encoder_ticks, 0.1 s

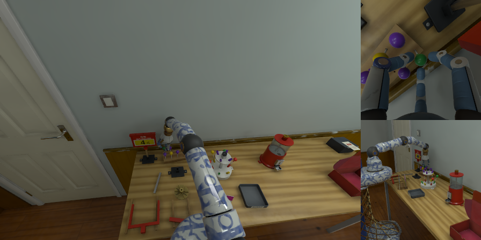R joints -8 71 11 43 3 60 -13, 699 184 97, 5 23 -97, 92 36 13, 32, tips 0 -23 147, 21 12 146, -21 12 147. Torso joints 586. Base. Camera 27 141 845, 80 -9 -59, -12 -99 0
1962,2859,2169,2542,2081,2736,1903,32,0,-23,147,21,12,146,-21,12,147,586,0,0,2048

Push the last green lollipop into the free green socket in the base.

1962,2863,2170,2540,2081,2734,1902,24,0,-19,147,18,11,146,-17,10,147,586,0,0,2048
